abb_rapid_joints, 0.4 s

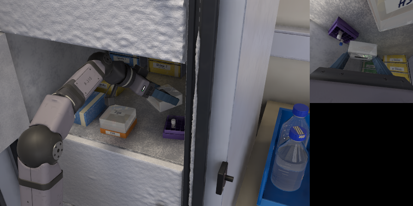R joints 39 6 83 -39 55 51, 382 -443 88, 13 -77 -62, 98 19 -3, 84. Torso joints 812. Camera -507 -70 697, 78 -29 -55, -37 -93 -2
MoveAbsJ [39.3,6.1,82.5,-38.7,54.9,51.2], vmax, fine, tool0;
g_MoveTo 84.2;
Set_torso [811.6];

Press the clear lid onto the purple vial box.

MoveAbsJ [36.6,11.0,76.4,-48.4,68.5,66.8], vmax, fine, tool0;
g_MoveTo 81.0;
